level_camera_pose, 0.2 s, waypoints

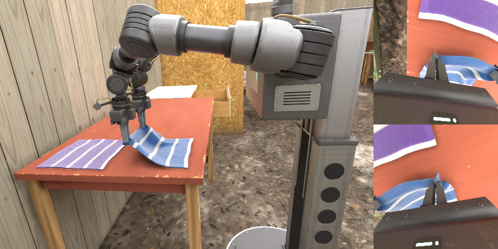R -218 313 975, 0 100 0, 26 0 97, 6. L -249 307 800, 0 100 -1, 13 1 99, 4. Base. Camera 1207, -2 32 95, 100 6 0
R445578494500600500526500597006 L438577450500600499513501599004 B500500500

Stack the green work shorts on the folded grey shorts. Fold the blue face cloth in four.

R447568494500600501514499599007 L441567450500600499513501599001
